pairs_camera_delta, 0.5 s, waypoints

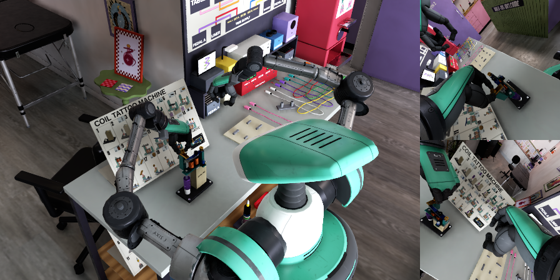R 41 -124 1310, 1 77 64, -85 -33 41, 7, tips 17 31 106, 18 63 108, 7 44 74, -10 40 66, -22 39 60. L -95 33 1276, 4 75 66, -86 36 -36, 3, tips 14 -35 124, 16 -60 125, 7 -45 63, -10 -43 56, -22 -42 51. Base. Camera 1950, 0 -76 -65

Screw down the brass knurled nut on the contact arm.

R: position x=+0 y=+0 z=+0 thumb thumb_x=+0 thumb_y=+0 thumb_z=+0 index index_x=+0 index_y=+0 index_z=+0 middle middle_x=+0 middle_y=+0 middle_z=+0 ring ring_x=+0 ring_y=+1 ring_z=-1 little little_x=+0 little_y=+0 little_z=+0 | L: position x=+0 y=+0 z=+0 grip=+5 thumb thumb_x=+1 thumb_y=+3 thumb_z=-1 index index_x=+0 index_y=-3 index_z=+0 middle middle_x=+0 middle_y=+1 middle_z=+0 ring ring_x=+0 ring_y=+1 ring_z=+0 little little_x=+1 little_y=+0 little_z=+0 | base forward=+0 left=+0 turn_left=+0.0
